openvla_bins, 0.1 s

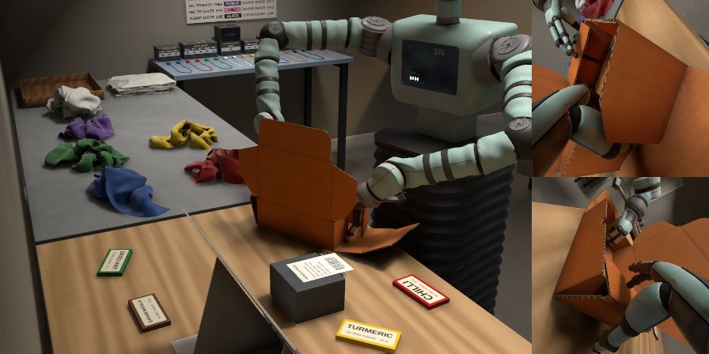R 38 30 1614, -15 99 -1, 44 6 -90, 81, tips 8 -4 104, 21 111 92, 4 91 104. L 183 143 1456, -24 96 12, 75 27 -60, 0, tips 12 -22 104, 17 -32 101, 4 -31 101. Base. Camera 686, -2 -93 -37

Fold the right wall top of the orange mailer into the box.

125 129 127 123 111 125 255 128 128 128 128 128 128 128 128 128 128 128 128 128 128 128 0 128 128 128 128 128 128 128 128 128 128 128 128
